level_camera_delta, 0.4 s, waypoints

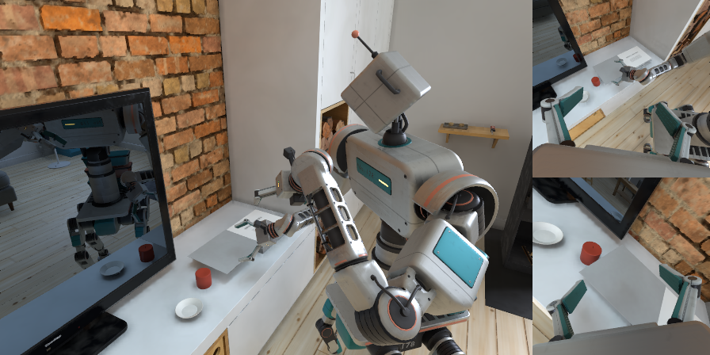R -144 824 1217, -84 49 24, -14 -62 77, 144. L 35 447 882, -25 67 70, 97 14 21, 144. Camera 994, -1 39 92, 100 2 0

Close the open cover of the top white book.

R533525508512498485501 L500500500
